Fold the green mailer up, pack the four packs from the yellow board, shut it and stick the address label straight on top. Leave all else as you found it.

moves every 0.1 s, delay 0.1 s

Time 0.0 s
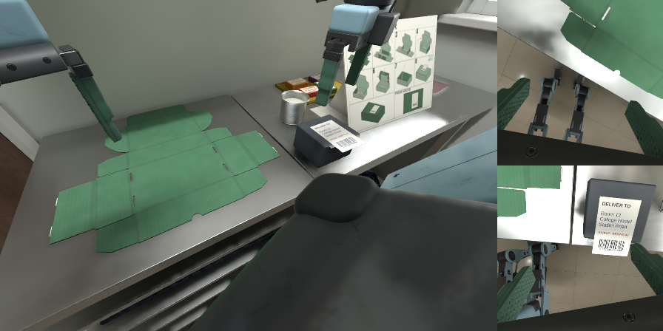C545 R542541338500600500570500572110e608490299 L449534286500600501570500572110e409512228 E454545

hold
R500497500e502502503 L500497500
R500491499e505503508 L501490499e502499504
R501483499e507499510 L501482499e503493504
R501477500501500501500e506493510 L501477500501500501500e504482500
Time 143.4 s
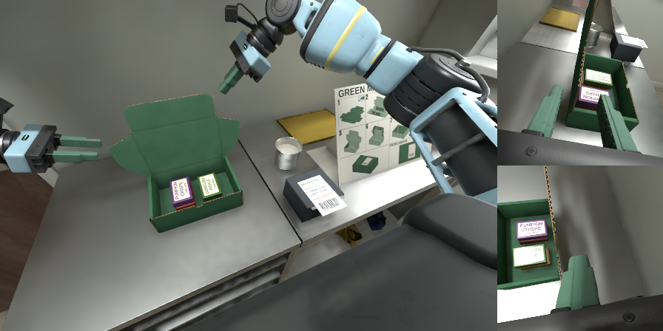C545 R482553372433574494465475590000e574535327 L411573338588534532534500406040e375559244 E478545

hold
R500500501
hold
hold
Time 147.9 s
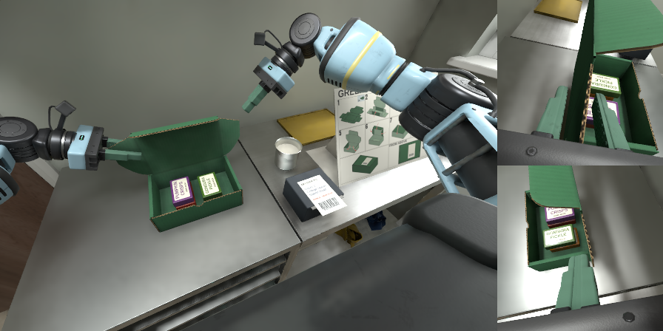C545 R498565370434571476464498593000e583542326 L428581345584545532535501406030e380559250 E478545

R492509497 L483495493493500518500
L484496493493500517500
L491498496496500511500
L497499499
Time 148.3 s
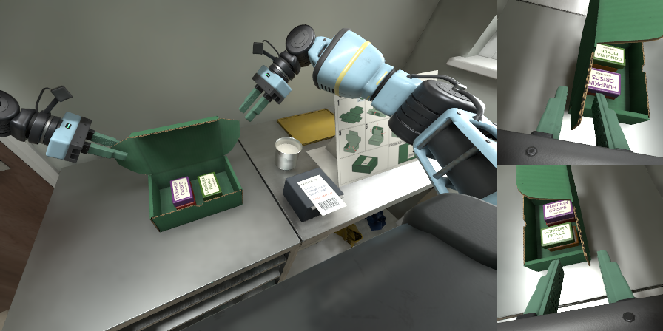C545 R496569370434571474464500593040e581544326 L421579343569568526535500406030e379549251 E478545

hold
hold
R489511496500500500490 L502502501
R479523492 L504504502
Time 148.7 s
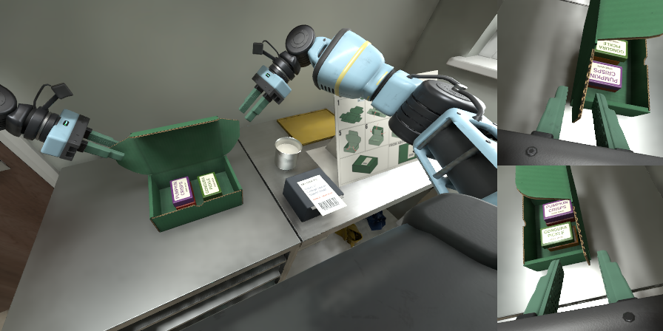C545 R496570370434571475464500593040e581545326 L420579342566571525535501406030e379548252 E478545

R475527490 L504505502
R479522492e494507501 L503504501
R488513495 L503502500e500497501
hold
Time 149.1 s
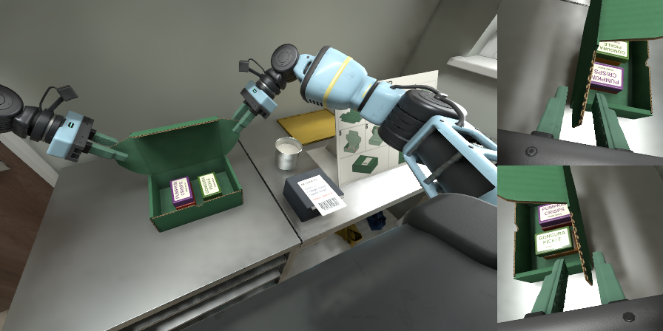C545 R486580366434571474464500593030e578549327 L422581342566571525535500406030e379548252 E478545

hold
R500501500500500500470 L500502500499500500470
hold
R500500500
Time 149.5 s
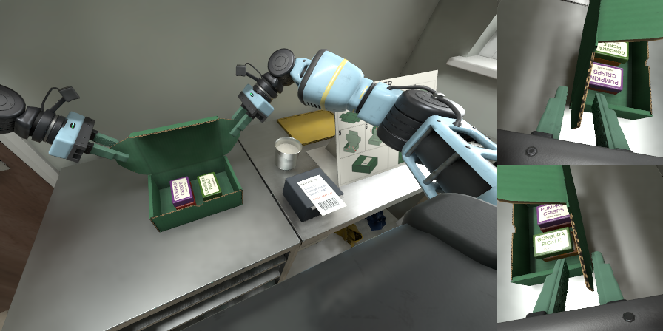C545 R486580366434571474464500593020e577549327 L422581343566571525535500406029e379547252 E478545

hold
hold
hold
R500500499500502500500 L500500500500499500500
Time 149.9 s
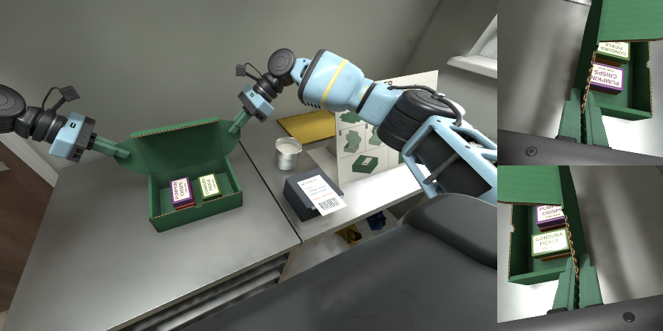C545 R486580366434571474464500593002e577549327 L422581343566571525535500406002e380547252 E478545

R501500498500508500500 L500501498500492500500
R501501497500514500500 L501501496500485500500
R501501495500518500500 L502502495501482500500
R501502495500519500500 L502503495500482500500
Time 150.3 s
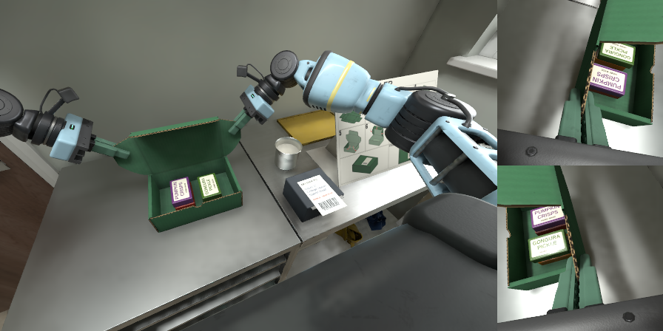C545 R486580365432571482475500597002e582548326 L422581342563571532546500411002e376547248 E478545

R501502495500518500500 L503503496500482500500
R501502496500518499500 L503503496500481500500e490488484
R500502496500518499500 L503503496500481500500
R500502496500518499500 L503503496500481500500
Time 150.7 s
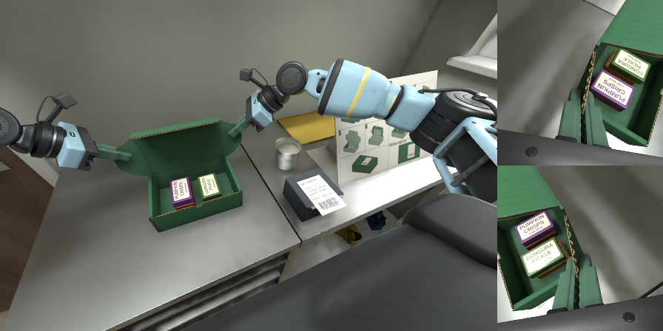C545 R486581363429570503502498600002e592547323 L424581340551570550568502427002e371544240 E478545

R500502496500518499500e507487497 L503503497499482500500
R499502495500519500500e504487498 L503503497499482500500
R499502495500519500500e501490499 L504503497500482501500
R499502495500518500500 L504503497500481501500
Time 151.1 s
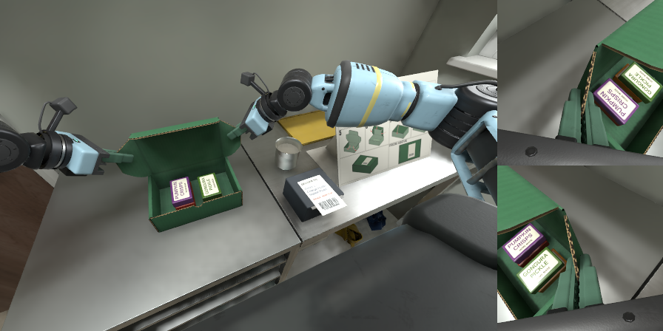C545 R486581360432569526533497594002e596541321 L426581338534568564587503451002e369537236 E478545

R498502496500518500500 L504504497500481500500
R498502496500518500500 L504504498500482500500
R498502496500518500500 L505504498500482500500
R497502496500518500500 L505504498500482500500e508500514
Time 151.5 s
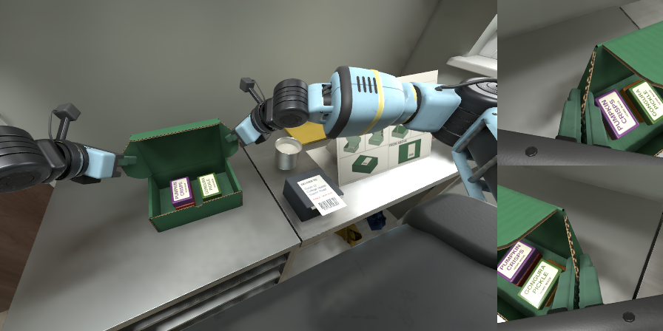C545 R486581358439567542554497584002e595541322 L428581337518567572596503473002e370537237 E478545

R497502496500518501500 L505504498501482500500e509500516
R497502496500518501500 L505504499501482500500e511502518
R497502496500518501500 L505504499501482499500e513503520
R496502496500519501500 L505504500501482499500
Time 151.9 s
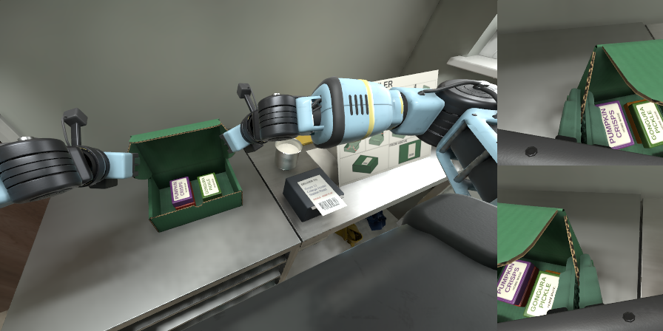C545 R485581356451564559575497566002e588543324 L430581336498564577600503501002e373538244 E478545

R496503496500518502500e473501508 L505504499502482499500
R496503496501518502500 L505504500502482499500
R496503497501518502500 L505503500502482499500
R497503496501516503500 L505504500503483499500
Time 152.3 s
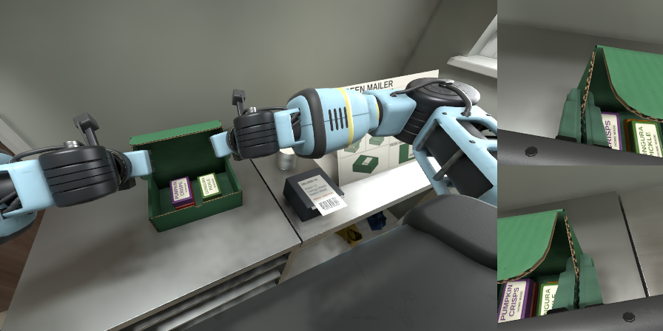C545 R483581354469561573592499539002e574544328 L433581335475561575595500531002e382539255 E478545

R500505494506510504500 L505506496508489502500e513506513
R503508491511504505500 L504509492512496505500e505509505
R504509490513500505500 L504510490514500506500e502512502
R504509490513500505500 L504510489514500506500
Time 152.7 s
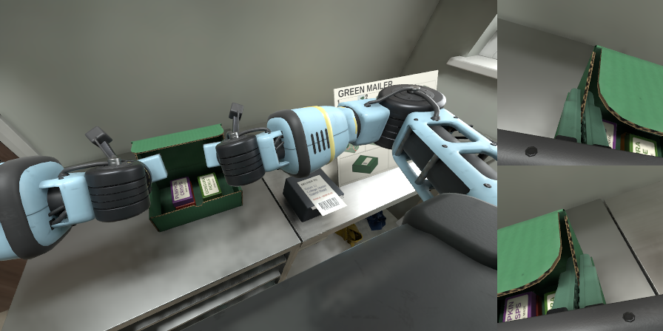C545 R483583351475551583596502528002e570547328 L434583334464551579590498543002e385542258 E478545

R504509490513500505500 L503511490513499505500
R504510491513500505500 L503512491513499505500
R503511491513500505500e493515499 L503512491513500506500
R503511491513501505500e491514499 L503513491513500506500e509516506
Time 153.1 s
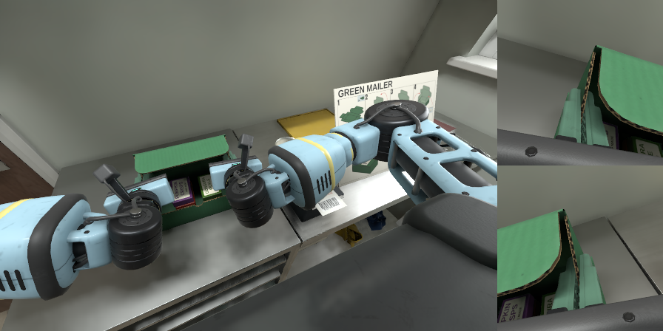C545 R485587347471528591596504529002e569555328 L436587330461528588591495542002e387549260 E478545

R503511492513501505500e491517498 L502513492514499505500e510516507
R503511493513500505500e492516498 L502513493513499505500
R502507495508500503500 L501509495508499503500
R500502498
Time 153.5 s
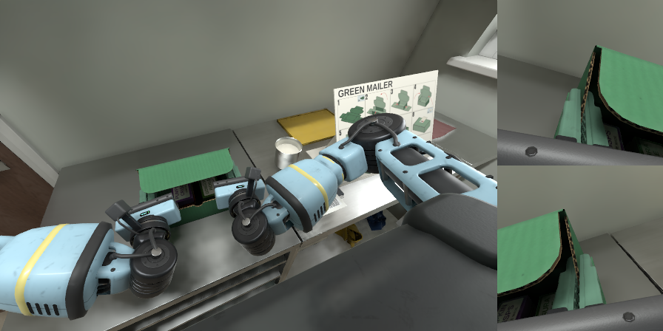C545 R486591344470505595595505530002e565562327 L437591326460505591591494540002e391556262 E478545

hold
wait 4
R499501500
hold
hold
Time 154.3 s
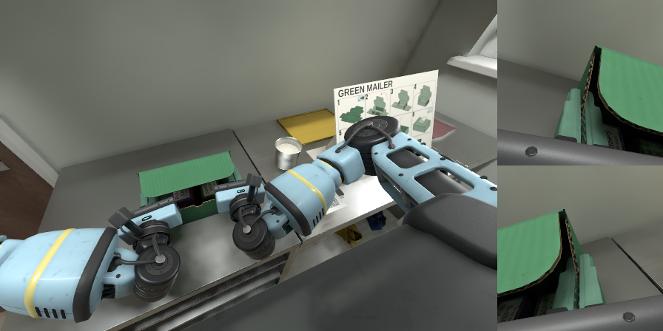C545 R486592343470503595595506529002e564563327 L437592326460502591591493540002e391557262 E478545

L500502500499499500515
L500502500499499500514
hold
hold
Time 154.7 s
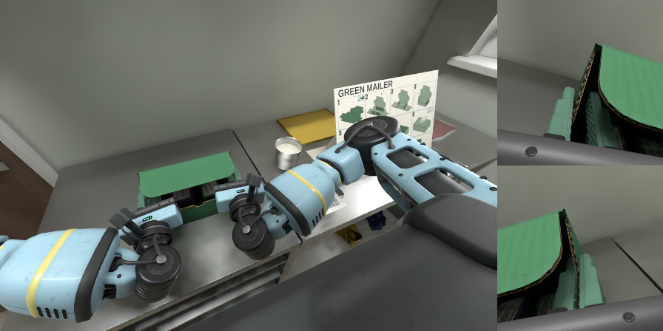C545 R486592343471503596595506529002e564563327 L437592326459503591591494541017e391557262 E478545

L502501494499500501500e499506497
L507501482499500502500e497517494
L510500474499500503500e498525491
L511501472498500504500e499529490
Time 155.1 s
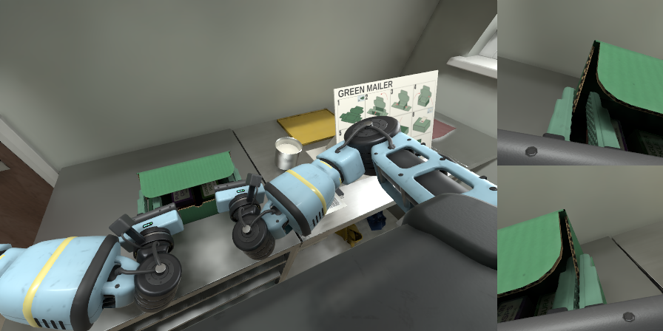C545 R486592343470503595595506529002e564562327 L439593321459503591591496541016e391561261 E478545

L499498475497498505500e494524485
L479498478496495506500e482517476
L467496489494498507500e472505468
L468495506490504508500e467487467
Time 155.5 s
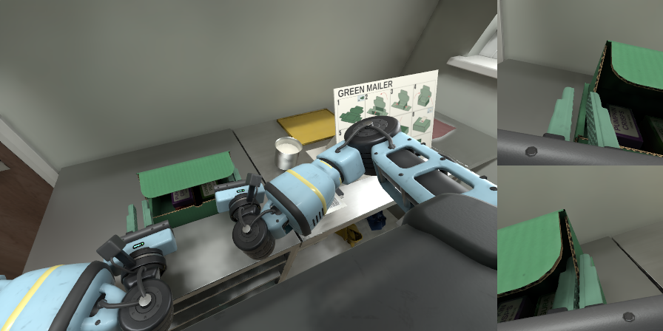C545 R486592343470503595595506530002e564562327 L435592311456505589590506544016e387571254 E478545

L472492517488509508500e469471471
L476490520488511507500e472463474
L482491517487512507500
L490490513487511507500
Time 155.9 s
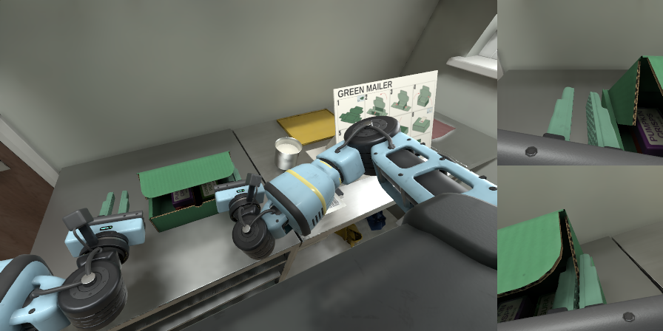C545 R486592344470503595595506530002e564562327 L424588317466516593593523530016e374561241 E478545

L497489509487511507500
L501489506487511507500
L504489505487511507500
L507488504487511507500
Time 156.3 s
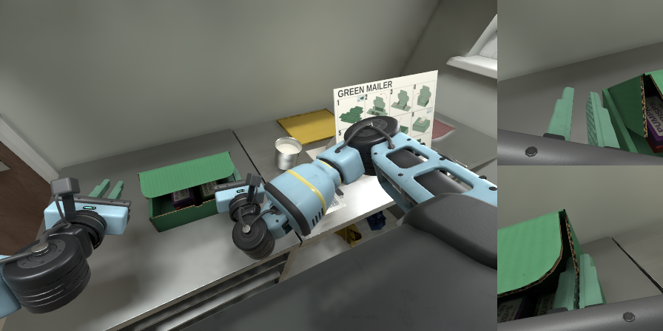C545 R486592344470503595595506530002e564563327 L423584321479531593592537508016e368549235 E478545

L508487503487511507500e500469498
L507488503487511507500e501468498
L507488503487511507500
L508487503487511507500
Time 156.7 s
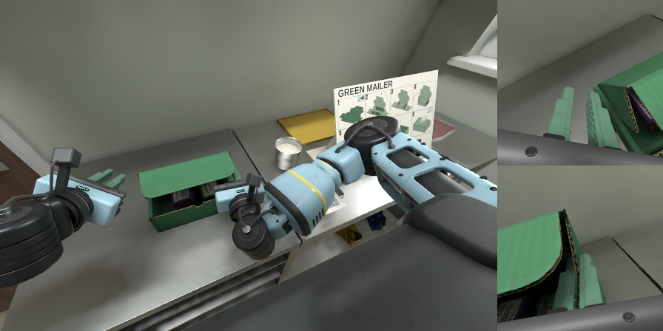C545 R486592343470503595595506530002e564562327 L427577322491549587586548482016e368533233 E478545

L508487503487511507500
L508488502487511507500
L508489502487511507500
L509490502487511508500
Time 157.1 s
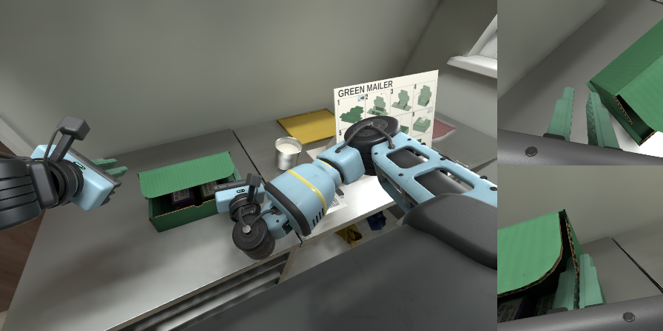C545 R486592343470503595595506530002e564562327 L430572323498562578577551461016e370524234 E478545

L512492502487511507534
L517493503486512505500e515478512
L523495504486512503500e518481517
Re500498500 L530498505486512501500e521487522
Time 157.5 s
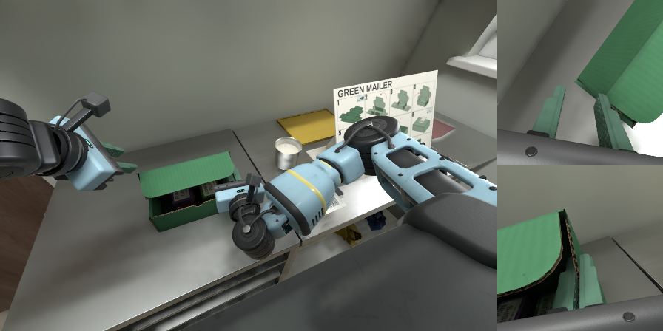C545 R486592344470503595595506530002e564563327 L436569325504577564563548439042e376515238 E478545

L534504505486512500500e522495528
L536504505486512500500e523498529
L536503505486511500500e525500529
L536503505486511500500e527504530
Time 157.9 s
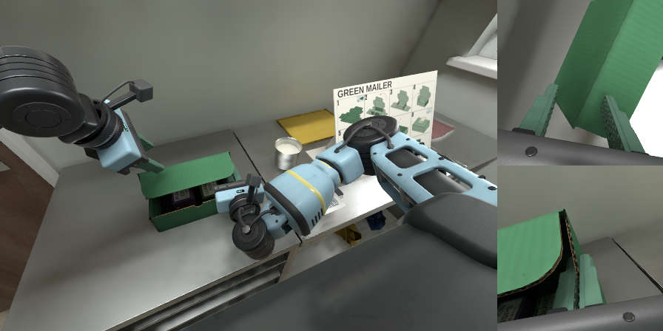C545 R486592344470503595595506530002e564562327 L451570326513588545550533420050e386511249 E478545

L534504505487512499500e528506529
L532506504487511499500
L523514503490508500500
L511522502
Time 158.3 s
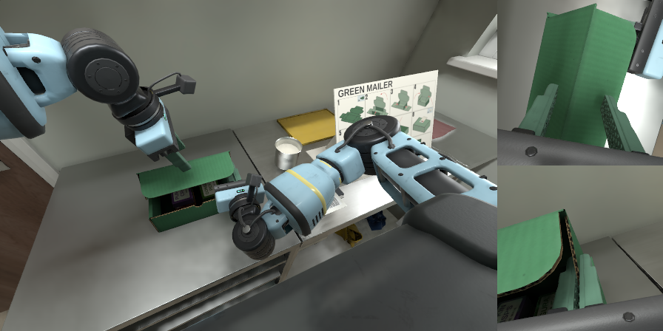C545 R486592343470503595595506530002e564562327 L465572328519595524536516408050e398513261 E478545

R500501500499500500514 L502520500
L499510500
hold
R500500501500500500500
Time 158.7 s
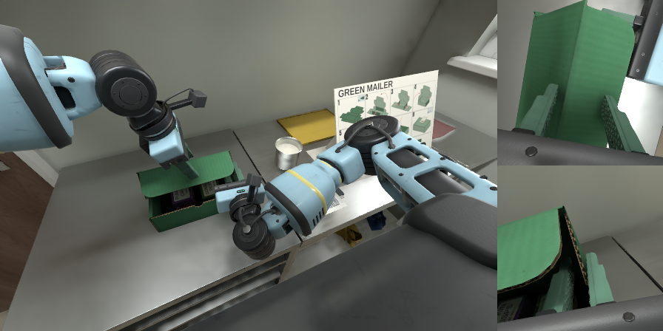C545 R486592343470504595595506530016e564562327 L467578328519596522535514407050e400517264 E478545

R502500494500500499500
R507500483501500498500e503512497
R510500474501500497500e506523494
R511500472501501496500e506528492
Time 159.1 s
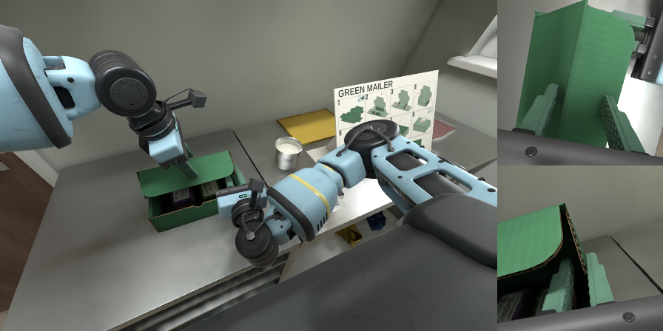C545 R488592338470504595595504530016e565564326 L467578328519596522535514407050e400517264 E478545

R510501479498500496500e511525491
R510504491490499495500e522519490
R509506501485498494484e526509493
R506507505483498494500
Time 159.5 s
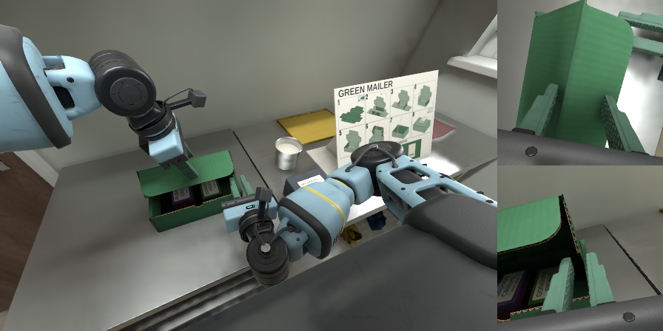C545 R493593332469518593595499531008e573575322 L467578328519596522535515407050e400517264 E478545

R503507505483498494500
R502506505484498495500
R503507505483498495500
R504507504483498494500e512486502
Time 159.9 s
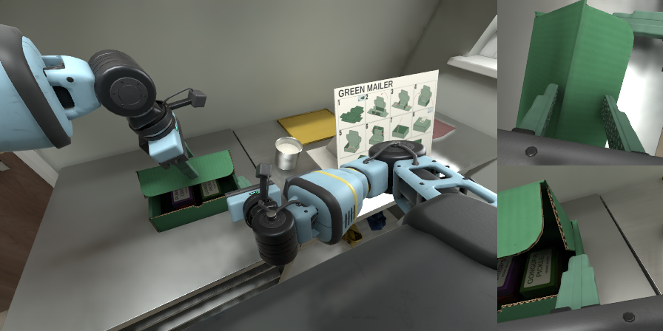C545 R494596334469544585594500534000e579572322 L467578328519596522535515407050e400517264 E478545

R503510504486498495500e509488501
R500515504491499497500
R499515503495500498500
R500508501
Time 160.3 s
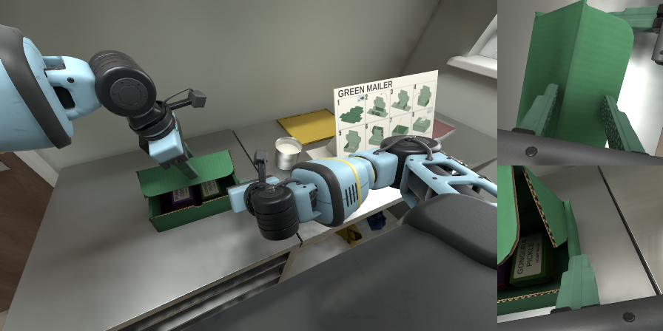C545 R494601335471557577593500536000e582569322 L467578328519596522535515407051e400517264 E478545

hold
L500501500
hold
L499505501503500501500
L497512503509500504500
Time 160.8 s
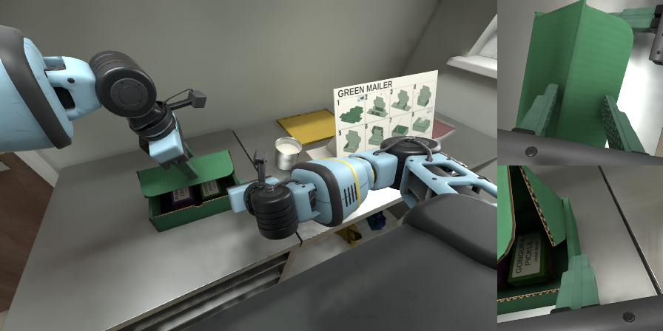C545 R494601335471557577593500536000e582570322 L467578328519596522535515407051e400517264 E478545

L496517504512500505500e498496497
L497519505509500503500e500498499
L498521505505500502500
L498521504504500502500
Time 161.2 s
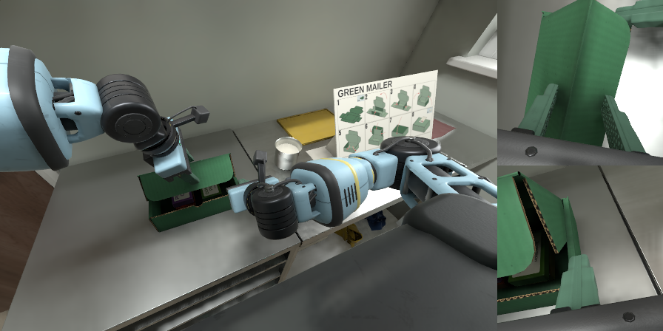C545 R494601336471557577593500536000e582570322 L466584330515592535534529410051e399516264 E478545

L499521502506500502500
L499520500509500504500
L500519498512500505500
L500518498514500506500
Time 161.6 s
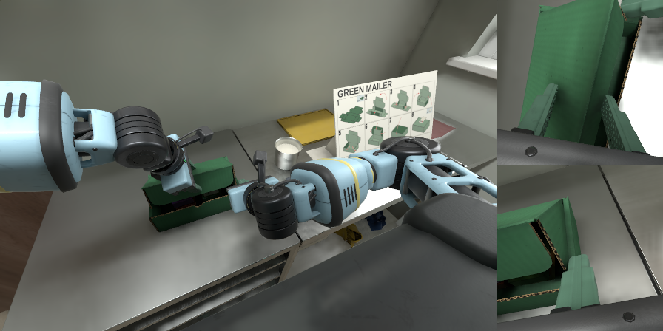C545 R494602336471557577593500536000e582570322 L466593330511589544532539414051e400518265 E478545

L500513498511500504500
L500506500505500502500
Le502499501
L500501501500500500500
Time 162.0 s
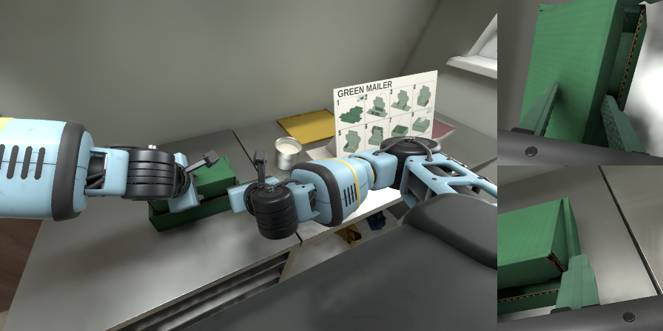C545 R494602336471557577593500536000e582570322 L466597329506582557530553421051e401519266 E478545

hold
hold
hold
R503495506502495493500 L501499497496500499500
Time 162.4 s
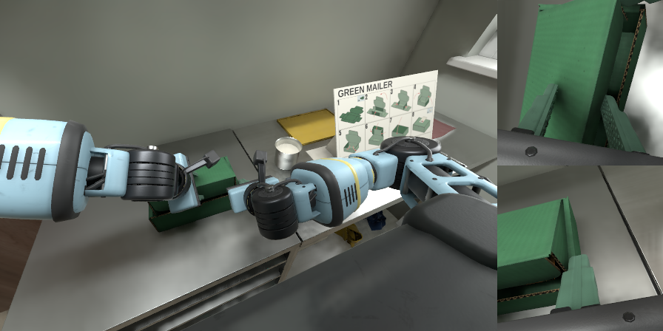C545 R494601335471557577593500536000e582570322 L466597329506582557530553421051e401519266 E478545

R507487513505490487540 L503497492492500497500
R511484518506489486500 L505496488491500496500
R513486517506489486500 L505497488491500496500
R515489519506489485500 L504502491488500496500
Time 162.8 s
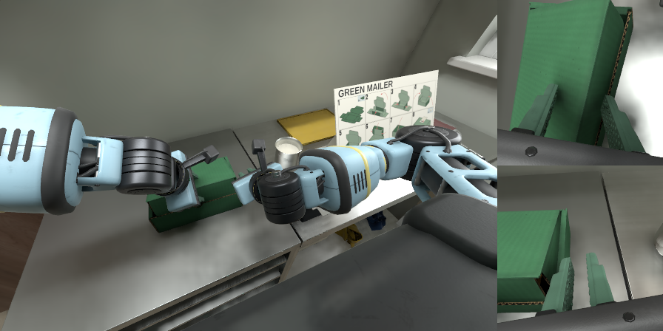C545 R498596341470557577586482547023e586564322 L468596325510587548532543416051e400517264 E478545

R517492520506489485526e522478495 L502506494485500495500e500504502
R520493517506489486500 L502508495484500494500
R522493513506489486500 L502508496484500494500
R523494511506489486500 L501509497484500494500
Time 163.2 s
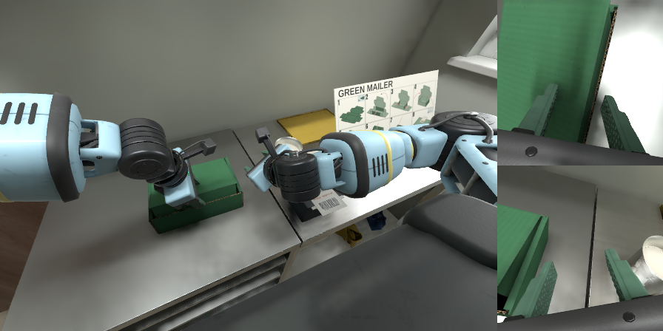C545 R507592349470556577568457559056e599553319 L469598322517595526534519408051e399521265 E478545

R524496512506489486500 L501510498485500494500
R524498512506489486500 L501511498491500496500
R524499512506489485500 L500511499
R525498512506489485500 L500511500
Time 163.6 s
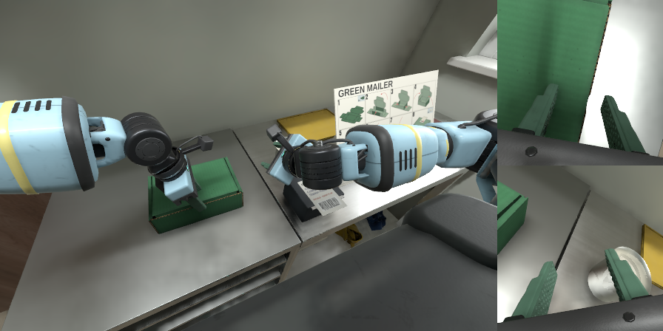C545 R516591353469556577550441563056e608550314 L469601321523596513535504406051e399526267 E478545

R526497511506490486500 L500510500
R526498511506490486500 L500507500
R526498510506489486500 L500500500e501497500
R527496506506489486500 L500486500499500500500e501490498
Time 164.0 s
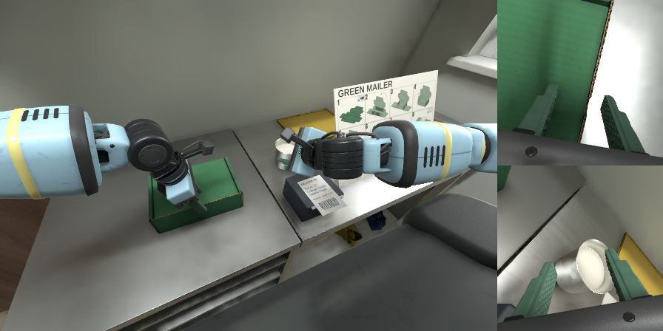C545 R527590358469556577525426563056e618548306 L469604322523596513535505406050e399528267 E478545

R529494502506489486500 L498469500499500499500e497485494
R530493499506489485500 L485464505501500495500e484490486
R530495499505489485500 L471470509501500491500
R528494502506489486500 L464471512502500488500
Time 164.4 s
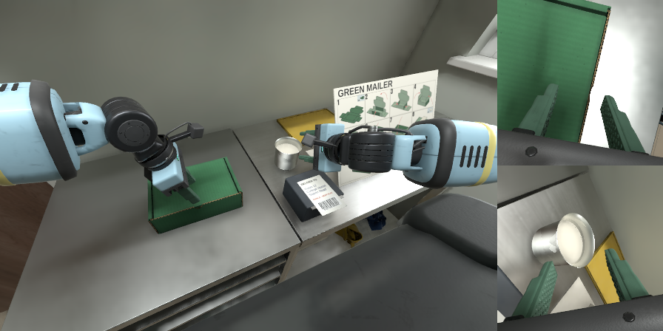C545 R541587359468556576494418557056e630546291 L462590323529595514535503406050e393524262 E478545

R525496504506490487500 L466475511502500489500
R516498502503494491500 L480484507501500493500
R507499501501498497500
R501500501
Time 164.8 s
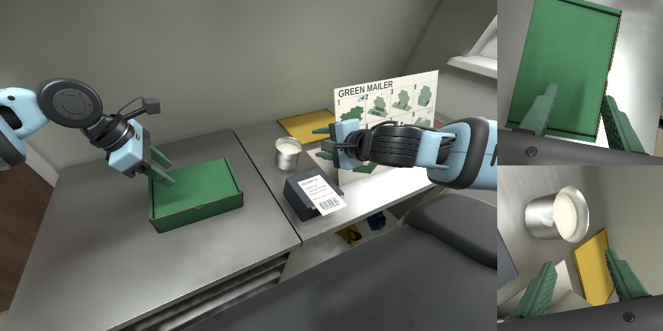C545 R549586360468556576478417551056e635546283 L453583326540590515535500406050e386527256 E478545

L500501500
hold
hold
hold
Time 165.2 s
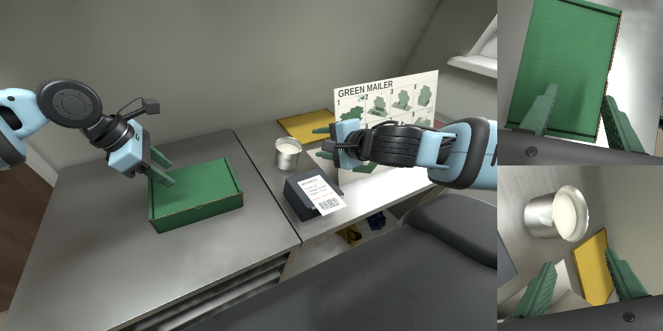C545 R548586360468556577478417551056e635546283 L453583326540591515535500406050e386527256 E478545

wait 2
B497501500
B487502500
B474505500
B461507500
